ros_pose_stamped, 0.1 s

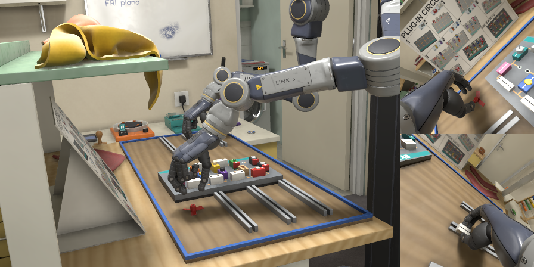R 458 -339 44, 0 0 -100, 100 -1 0, 13, tips 15 32 124, 23 61 125, 6 60 125, -10 40 64, -21 39 58. L 631 163 70, 0 0 -100, -98 20 0, 26, tips 15 -27 124, 24 -68 125, 6 -67 125, -10 -40 66, -22 -39 59. Base. Camera 881 1039 424, -29 -92 -24, -95 32 -6
right_pose: {position: {x: 0.4584, y: -0.3386, z: 0.0439}, orientation: {x: -0.711, y: -0.703, z: 0.002, w: 0.001}}
right_gripper: {position: 0.0133}
right_thumb: {thumb_x: 0.0149, thumb_y: 0.0321, thumb_z: 0.1237}
right_index: {index_x: 0.0234, index_y: 0.0605, index_z: 0.1252}
right_middle: {middle_x: 0.0063, middle_y: 0.0603, middle_z: 0.1251}
right_ring: {ring_x: -0.0096, ring_y: 0.0400, ring_z: 0.0644}
right_little: {little_x: -0.0214, little_y: 0.0390, little_z: 0.0577}
left_pose: {position: {x: 0.6314, y: 0.1634, z: 0.0695}, orientation: {x: -0.632, y: 0.775, z: 0.003, w: 0.000}}
left_gripper: {position: 0.0257}
left_thumb: {thumb_x: 0.0149, thumb_y: -0.0267, thumb_z: 0.1243}
left_index: {index_x: 0.0236, index_y: -0.0676, index_z: 0.1254}
left_middle: {middle_x: 0.0060, middle_y: -0.0673, middle_z: 0.1251}
left_ring: {ring_x: -0.0098, ring_y: -0.0402, ring_z: 0.0661}
left_little: {little_x: -0.0216, little_y: -0.0389, little_z: 0.0595}
base: {forward: 0.0000, left: 0.0000, turn_left: 0.000}

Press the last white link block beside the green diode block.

right_pose: {position: {x: 0.4586, y: -0.3376, z: 0.0584}, orientation: {x: -0.711, y: -0.703, z: 0.002, w: 0.000}}
right_gripper: {position: 0.0005}
right_thumb: {thumb_x: 0.0168, thumb_y: 0.0521, thumb_z: 0.1170}
right_index: {index_x: 0.0224, index_y: 0.0515, index_z: 0.1222}
right_middle: {middle_x: 0.0053, middle_y: 0.0510, middle_z: 0.1207}
right_ring: {ring_x: -0.0096, ring_y: 0.0400, ring_z: 0.0614}
right_little: {little_x: -0.0204, little_y: 0.0400, little_z: 0.0547}
left_pose: {position: {x: 0.6312, y: 0.1632, z: 0.0698}, orientation: {x: -0.631, y: 0.776, z: 0.003, w: 0.001}}
left_gripper: {position: 0.0258}
left_thumb: {thumb_x: 0.0148, thumb_y: -0.0268, thumb_z: 0.1243}
left_index: {index_x: 0.0236, index_y: -0.0670, index_z: 0.1254}
left_middle: {middle_x: 0.0060, middle_y: -0.0672, middle_z: 0.1252}
left_ring: {ring_x: -0.0098, ring_y: -0.0402, ring_z: 0.0662}
left_little: {little_x: -0.0214, little_y: -0.0389, little_z: 0.0595}
